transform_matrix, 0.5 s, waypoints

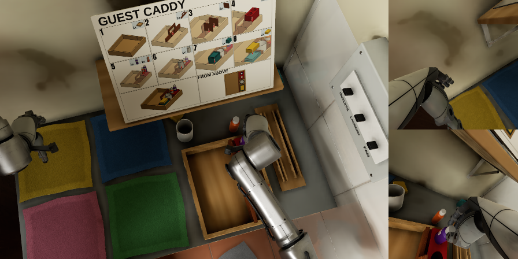R 521 -643 999, 0 0 -100, 91 -42 0, 14, tips 16 35 134, 25 66 135, 6 65 135, -11 61 132. L 673 -53 1100, 0 0 -100, -100 0 0, 104, tips 9 10 133, 25 -112 135, 6 -113 135, -11 -113 131. Base. Camera 229 -355 2083, 32 -12 -94, -32 -95 1
right matrix: 0.422 0.906 -0.001 0.521 0.906 -0.422 -0.001 -0.643 -0.001 -0.001 -1.000 0.999; gripper: 0.014; thumb: 0.016 0.035 0.134; index: 0.025 0.066 0.135; middle: 0.006 0.065 0.135; ring: -0.011 0.061 0.132
left matrix: 0.000 -1.000 -0.002 0.673 -1.000 0.000 0.002 -0.053 -0.002 0.002 -1.000 1.100; gripper: 0.104; thumb: 0.009 0.010 0.133; index: 0.025 -0.112 0.135; middle: 0.006 -0.113 0.135; ring: -0.011 -0.113 0.131
base: 0.000 0.000 0.000

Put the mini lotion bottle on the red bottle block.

right matrix: 0.422 0.907 -0.001 0.521 0.907 -0.422 -0.001 -0.643 -0.001 0.000 -1.000 0.986; gripper: 0.000; thumb: 0.015 0.047 0.131; index: 0.024 0.061 0.133; middle: 0.006 0.059 0.133
left matrix: 0.001 -1.000 -0.001 0.674 -1.000 -0.001 0.001 -0.053 -0.001 0.001 -1.000 1.100
